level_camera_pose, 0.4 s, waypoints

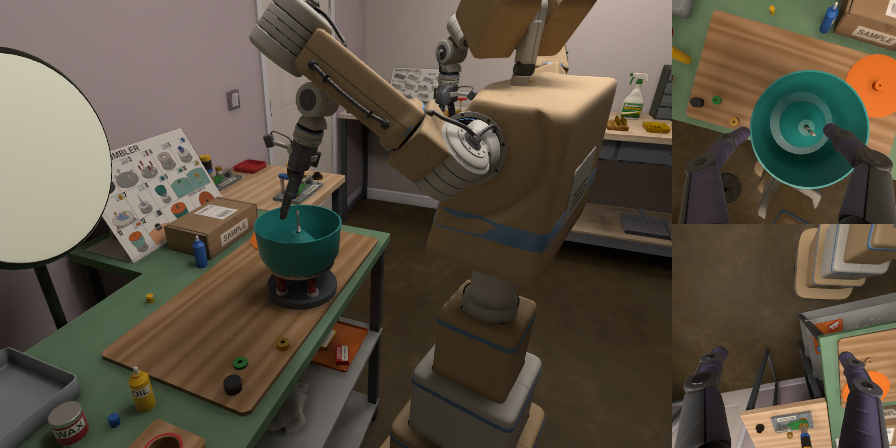R 324 339 1288, 0 100 0, -62 0 -79, 126, tips 0 -74 146, 0 74 147. L -109 376 860, -31 95 4, 10 -1 99, 86, tips 0 54 146, 0 -48 147. Base. Camera 1495, -1 45 90, 100 1 0
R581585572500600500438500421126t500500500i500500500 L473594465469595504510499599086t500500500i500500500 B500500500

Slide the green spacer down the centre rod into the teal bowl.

L469594457474597499496500600056t500487496i500520484
